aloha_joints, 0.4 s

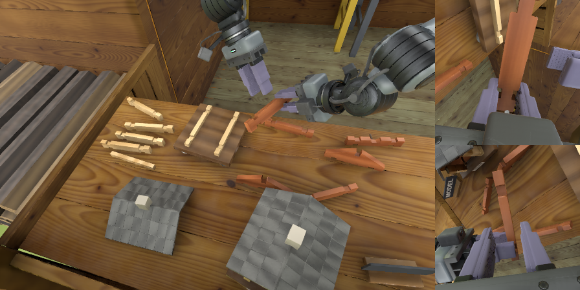R joints 83 23 -88 113 -58 -19 17, 441 82 232, 24 52 -82, -35 -74 -57, 36. L joints 73 53 -88 97 -60 40 114, 414 140 187, -35 -74 -58, -24 -52 82, 27. Torso joints 499. Camera 883 196 621, -52 -30 -80, -39 92 -9
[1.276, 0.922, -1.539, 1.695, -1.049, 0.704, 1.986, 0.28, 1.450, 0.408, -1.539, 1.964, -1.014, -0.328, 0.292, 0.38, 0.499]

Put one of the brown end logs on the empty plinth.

[1.277, 0.921, -1.539, 1.695, -1.049, 0.702, 1.985, 0.00, 1.418, 0.374, -1.561, 1.907, -0.978, -0.346, 0.244, 0.38, 0.499]
